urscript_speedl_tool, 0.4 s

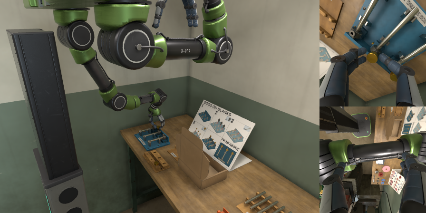R 49 11 684, 0 100 0, 80 0 60, 126, tips 0 -75 146, 12 74 147, -12 74 147. L -11 699 1287, 22 97 -11, -86 25 45, 28, tips 0 23 145, 12 -22 147, -12 -22 147. Base. Camera 1642, 0 39 92, 100 0 0

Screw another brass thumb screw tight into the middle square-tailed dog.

speedl(in_tool([0.000, 0.000, 0.000, 0.00, 0.00, 0.00]), a=5) # right
rq_move(0) # right
set_thumb([0.000, 0.000, 0.000]) # right
set_index([0.000, 0.000, 0.000]) # right
set_middle([0.000, 0.000, 0.000]) # right
speedl(in_tool([0.006, -0.003, 0.001, 0.00, -0.50, -2.05]), a=5) # left
rq_move(197) # left
set_thumb([0.000, 0.000, 0.000]) # left
set_index([0.000, 0.000, 0.000]) # left
set_middle([0.000, 0.000, 0.000]) # left
set_base([0.000, 0.000, 0.000])
